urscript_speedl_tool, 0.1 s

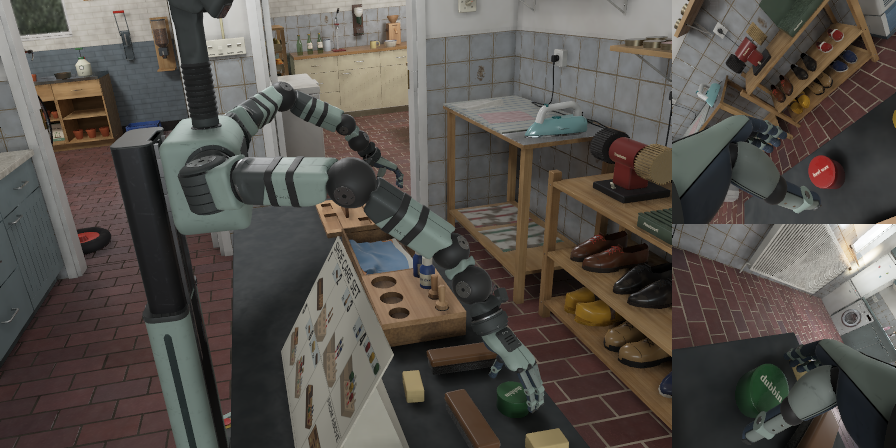R 272 681 795, -1 100 0, 58 1 -81, 81, tips 12 -10 103, 18 89 104, 3 89 105, -11 91 102. L 134 625 1775, 0 100 0, -94 0 -35, 72, tips 12 3 104, 18 -82 106, 3 -82 106, -11 -82 103. Base. Camera 728, -3 39 92, 100 8 0

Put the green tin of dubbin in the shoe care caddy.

speedl(in_tool([0.001, -0.001, 0.048, 0.00, 0.00, 0.00]), a=5) # right
rq_move(0) # right
set_thumb([0.000, 0.000, 0.000]) # right
set_index([0.000, 0.000, 0.000]) # right
set_middle([0.000, 0.000, 0.000]) # right
set_ring([0.000, 0.000, 0.000]) # right
speedl(in_tool([0.000, 0.000, 0.000, 0.00, 0.00, 0.00]), a=5) # left
rq_move(27) # left
set_thumb([0.000, 0.000, 0.000]) # left
set_index([0.000, 0.000, 0.000]) # left
set_middle([0.000, 0.000, 0.000]) # left
set_ring([0.000, 0.000, 0.000]) # left
set_base([0.000, 0.000, 0.00])
